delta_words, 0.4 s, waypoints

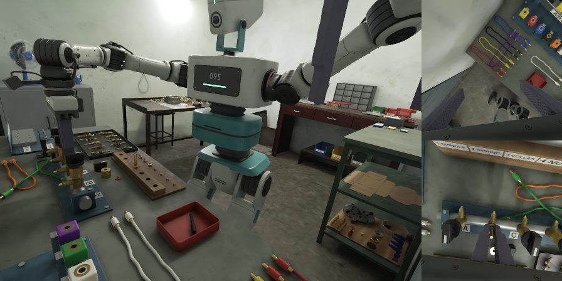R -363 256 537, 0 100 0, -66 0 75, 11. L 207 20 278, 0 100 0, -100 0 0, 128. Base. Camera 1195, 2 32 95, 100 -8 0

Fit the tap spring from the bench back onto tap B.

R down 1 tipaway 0 open 19 L right 0
